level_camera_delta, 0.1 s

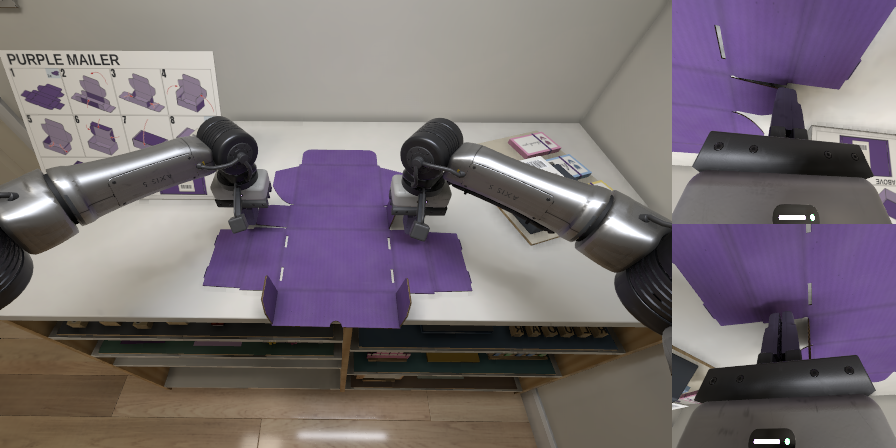R 147 467 366, 0 100 -5, -100 0 2, 2. L -174 480 399, 0 100 0, -100 0 2, 0. Base. Head 1 52. Camera 522, 0 79 61, 100 0 0

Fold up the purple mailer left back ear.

R470517487495500500540 L484500522500500500501 B500500500 E501500
